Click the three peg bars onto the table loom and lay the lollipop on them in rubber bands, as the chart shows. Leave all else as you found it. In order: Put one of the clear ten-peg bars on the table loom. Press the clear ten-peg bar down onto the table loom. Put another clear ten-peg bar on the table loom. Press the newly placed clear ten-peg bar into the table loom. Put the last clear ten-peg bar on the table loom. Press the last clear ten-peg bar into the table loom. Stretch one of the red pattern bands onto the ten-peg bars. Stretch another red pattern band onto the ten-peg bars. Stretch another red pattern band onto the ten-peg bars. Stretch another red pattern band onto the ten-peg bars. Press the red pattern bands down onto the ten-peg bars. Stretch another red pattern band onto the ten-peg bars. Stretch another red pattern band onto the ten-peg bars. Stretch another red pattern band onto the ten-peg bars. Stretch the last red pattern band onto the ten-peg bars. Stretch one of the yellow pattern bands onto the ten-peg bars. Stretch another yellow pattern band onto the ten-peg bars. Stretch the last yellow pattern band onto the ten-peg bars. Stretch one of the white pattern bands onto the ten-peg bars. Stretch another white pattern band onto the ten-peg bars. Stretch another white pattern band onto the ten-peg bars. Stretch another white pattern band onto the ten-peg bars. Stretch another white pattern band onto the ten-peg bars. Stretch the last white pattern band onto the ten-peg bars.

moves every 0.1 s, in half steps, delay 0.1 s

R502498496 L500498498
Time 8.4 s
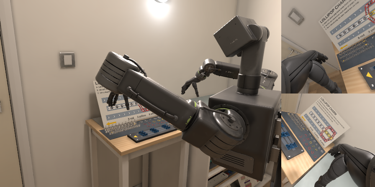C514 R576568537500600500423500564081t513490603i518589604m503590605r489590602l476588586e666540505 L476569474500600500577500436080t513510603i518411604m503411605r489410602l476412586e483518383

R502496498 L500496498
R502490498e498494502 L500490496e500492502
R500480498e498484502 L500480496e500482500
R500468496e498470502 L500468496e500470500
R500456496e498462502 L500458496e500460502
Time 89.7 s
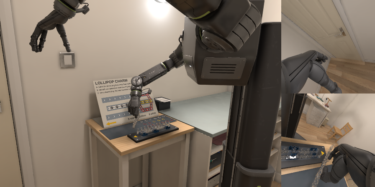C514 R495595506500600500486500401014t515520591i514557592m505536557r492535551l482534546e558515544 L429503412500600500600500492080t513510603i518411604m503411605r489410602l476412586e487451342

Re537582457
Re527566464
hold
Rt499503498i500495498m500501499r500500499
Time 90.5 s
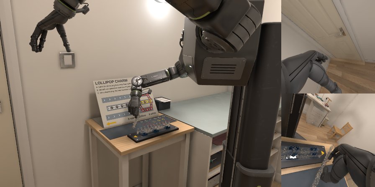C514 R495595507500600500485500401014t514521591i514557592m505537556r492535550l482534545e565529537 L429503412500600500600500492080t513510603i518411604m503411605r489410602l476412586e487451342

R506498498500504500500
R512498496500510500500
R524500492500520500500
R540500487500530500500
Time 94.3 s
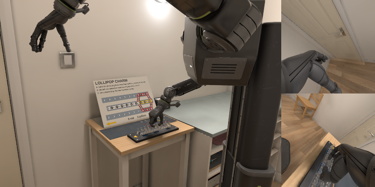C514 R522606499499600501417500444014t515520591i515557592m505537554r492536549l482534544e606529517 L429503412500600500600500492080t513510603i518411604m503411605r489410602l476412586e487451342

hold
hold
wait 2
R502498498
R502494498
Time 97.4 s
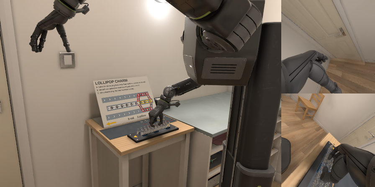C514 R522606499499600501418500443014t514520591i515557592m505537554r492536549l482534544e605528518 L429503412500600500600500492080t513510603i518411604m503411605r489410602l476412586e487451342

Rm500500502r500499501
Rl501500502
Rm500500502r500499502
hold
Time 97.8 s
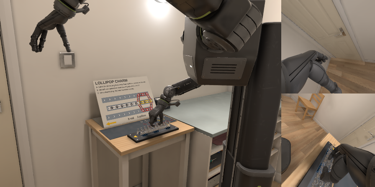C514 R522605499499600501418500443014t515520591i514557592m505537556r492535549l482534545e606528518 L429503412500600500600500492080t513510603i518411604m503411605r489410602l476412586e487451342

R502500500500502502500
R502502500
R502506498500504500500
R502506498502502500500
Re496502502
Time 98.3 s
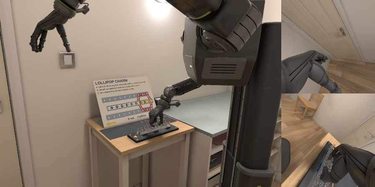C514 R522605499499600501417500444014t515520591i514557592m505537557r492535551l482534546e606528517 L429503412500600500600500492080t513510603i518411604m503411605r489410602l476412586e487451342

hold
R502502500500500500500
hold
Rt499503499
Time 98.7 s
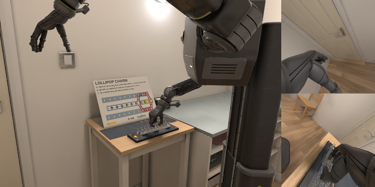C514 R522606499499600502417500444014t515520591i514557592m505537557r492535551l482534546e606528518 L429503412500600500600500492080t513510603i518411604m503411605r489410602l476412586e487451342

Ri501494498m500500499r500500499l500500499
Rt499504499r500501498
Rm500500498
Rl500500499
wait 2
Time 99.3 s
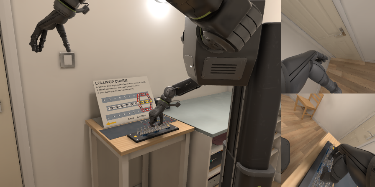C514 R522606499499600501417500444014t515520591i514557592m505537555r492536549l482534544e606528518 L429503412500600500600500492080t513510603i518411604m503411605r489410602l476412586e487451342

R502498498
R502494498
hold
hold
hold
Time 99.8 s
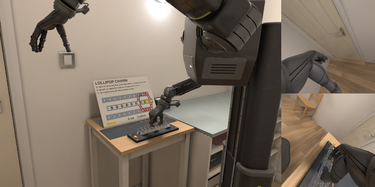C514 R522606499499600501417500444014t514520591i514557592m505537555r492536549l482534544e606528518 L429503412500600500600500492080t513510603i518411604m503411605r489410602l476412586e487452342

hold
R502500498500498500500
hold
R500504498
R500506500
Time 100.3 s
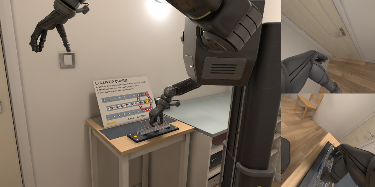C514 R522605499499600501417500444014t514520591i514557592m505537555r492536549l482534544e606528518 L429503412500600500600500492080t513510603i518411604m503411605r489410602l476412586e487451342

hold
hold
hold
hold
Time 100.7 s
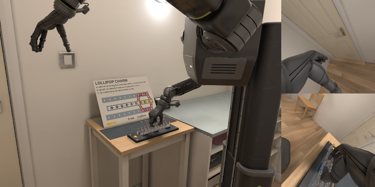C514 R522606499499600501418500443014t514520591i514557593m505537555r492536549l482534544e605528518 L429503412500600500600500492080t513510603i518411604m503411605r489410602l476412586e487451342

hold
hold
hold
R504498498
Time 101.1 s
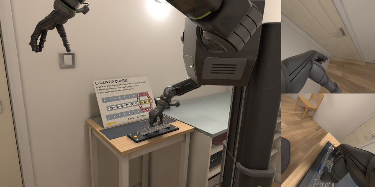C514 R522606499499600501418500443014t514520591i514557592m505537555r492536549l482534544e605528518 L429503412500600500600500492080t513510603i518411604m503411605r489410602l476412586e487452342

R504494498
hold
hold
hold
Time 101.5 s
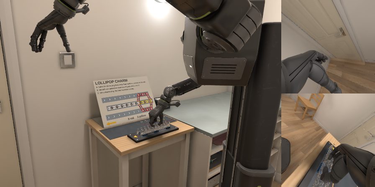C514 R522605499499600501417500444014t514520591i514557593m505537555r492536549l482534544e606528518 L429503412500600500600500492080t513510603i518411604m503411605r489410602l476412586e487452342

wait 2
R502500498500502500500
R502504498
R502506498
R502506498
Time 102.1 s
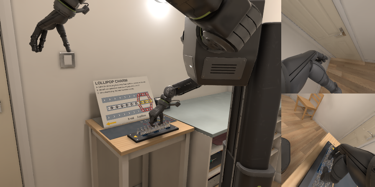C514 R522605499499600501417500444014t514520591i514557593m505537555r492536549l482534544e606528518 L429503412500600500600500492080t513510603i518411604m503411605r489410602l476412586e487451342

hold
hold
hold
hold
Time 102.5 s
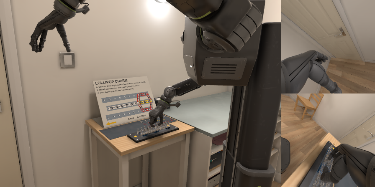C514 R522606499499600501417500444014t514520591i514557592m505537555r492536549l482534544e606528517 L429503412500600500600500492080t513510603i518411604m503411605r489410602l476412586e487451342

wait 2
R502500498t500502499i500497499
Rt500500501i500499500
R502498498t500499500i500501500
Rt500498500i500502500
R502498498t500497500i500503500
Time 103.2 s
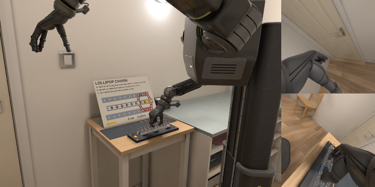C514 R522606499499600501417500444015t514520591i514557593m505537555r492536549l482534544e606528517 L429503412500600500600500492080t513510603i518411604m503411605r489410602l476412586e487452342

R502496498t499496500i499505500m500500501r500500501l500500501
R502494498i499505499m500499504r500498502
R502492500m500500505r500498503
R502486500m500500505r500500502l501498503
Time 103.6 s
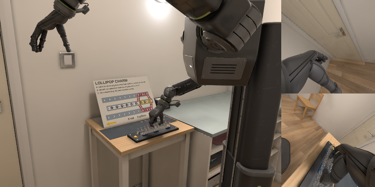C514 R522606499499600501417500444021t513516591i513562592m505537556r492535550l482534545e606528517 L429503412500600500600500492080t513510603i518411604m503411605r489410602l476412586e487451342

R502480498m500500504r500500502
R502474498r500500502l500499503
R502474498
R502476498r500500502
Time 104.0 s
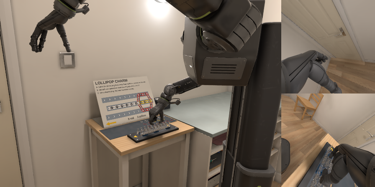C514 R522602499499600501417500444022t513515591i513564592m505537562r492534553l482533548e607527517 L429503412500600500600500492080t513510603i518411604m503411605r489410602l476412586e487451342

R500482500l500500502
Rr500500502
hold
R502498498
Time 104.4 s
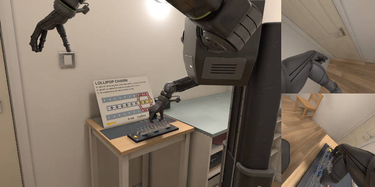C514 R522600499499600501417500444022t513515591i513564592m505537562r492534555l482533550e608526518 L429503412500600500600500492080t513510603i518411604m503411605r489410602l476412586e487451342

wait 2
Rt504502500i500502501m500500501
Rt523514502i500515505m500499513r500499506l500500501
Rt539531496i502535503m498524538r498507528l500499511
Rt540547485i504549492m498568538r495541545l494518533
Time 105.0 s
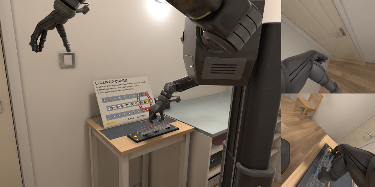C514 R522599499499600501417500444020t525521593i513572595m505535569r492533558l482533551e608526518 L429503412500600500600500492080t513510603i518411604m503411605r489410602l476412586e487451342

Rt521554473i506539488m499586514r492579528l485554532
Rt498547472i507521488m501569491r492582500l483567513
Rt490529481i506507494m501532484r499554481l486554491
Rt496510492i504501499m500507495
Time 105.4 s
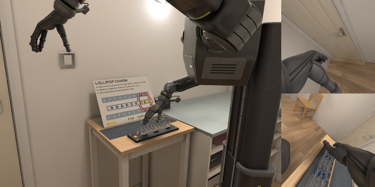C514 R522600499499600501417500444030t559573571i519616586m503615597r484602598l469577588e608526518 L429503412500600500600500492080t513510603i518411604m503411605r489410602l476412586e487451342

Rt497499503i502495505m500480511r502496502l499504496
Rt493491512i502487511m500433510r503455518l502483510
Rt484486515i502482513m501413477r505418498l511445507
Rt478484512i501481512m501433454r506421463l516433479
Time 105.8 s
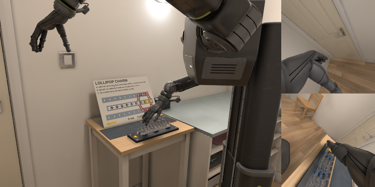C514 R522600499499600501417500444003t548580571i523610591m504582606r487596601l466591582e608526518 L429503412500600500600500492080t513510603i518411604m503411605r489410602l476412586e487451342

Rt482489506r502453449l514450463
Rt491494501i500493504r500489465l507482463
Ri500496502m500500494l503499483
Rt500498500m500500495r500500495l501501494
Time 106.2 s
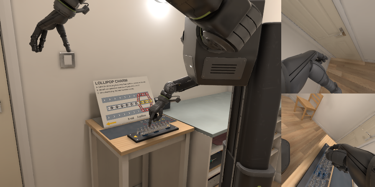C514 R522599499499600501417500444000t528567579i524594601m505533558r492531554l481531549e608526518 L429503412500600500600500492080t513510603i518411604m503411605r489410602l476412586e487451342

R508498502502500500500r500501496e502490504
R520498506508498502500t500499501r500500498e514488492
R540498515516498502500t499499500r500500499e537488465
R564496525526498504500r500500499e563486431
